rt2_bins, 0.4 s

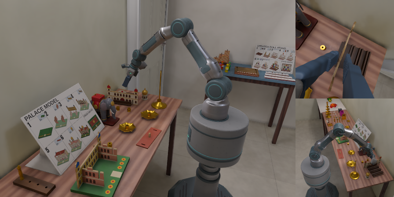R 660 -244 159, 42 1 -91, 2 -100 0, 18. Base. Camera 222 1246 778, 16 -89 -43, -98 -19 3

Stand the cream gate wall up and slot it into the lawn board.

0 130 128 120 129 134 114 204 128 128 128
